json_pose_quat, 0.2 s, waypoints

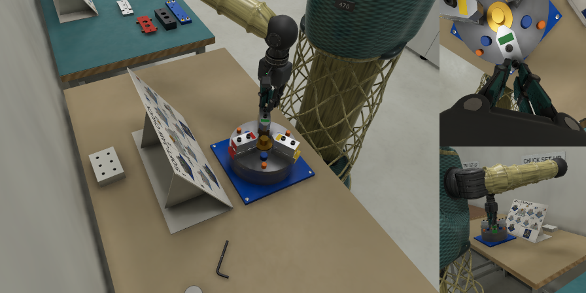R 496 -61 168, 1 0 -100, -12 -99 -1, 17. Base. Camera 1197 246 832, -53 -37 -76, -58 81 1
{"arm": {"position": [0.496, -0.061, 0.168], "rotation": [0.002, -0.998, 0.062, -0.003], "gripper": 0.017}, "base": [0.000, 0.000, 0.000]}

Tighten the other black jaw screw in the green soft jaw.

{"arm": {"position": [0.501, -0.075, 0.169], "rotation": [0.000, -0.943, -0.333, -0.003]}}
